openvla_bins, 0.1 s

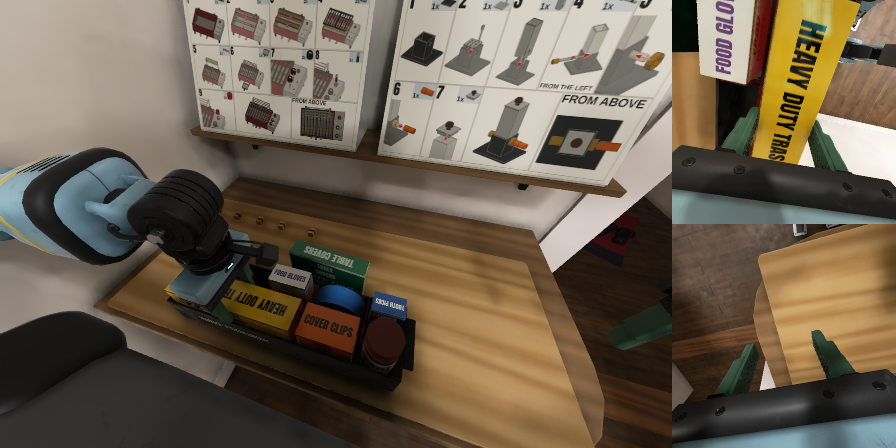R 378 142 257, -1 71 70, -96 -21 21, 66. L -176 133 400, 0 72 70, -29 67 -68, 58. Base. Camera 478, 0 -72 -70

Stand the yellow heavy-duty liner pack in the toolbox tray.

128 128 128 128 128 128 154 128 128 128 128 128 128 153 128 128 128
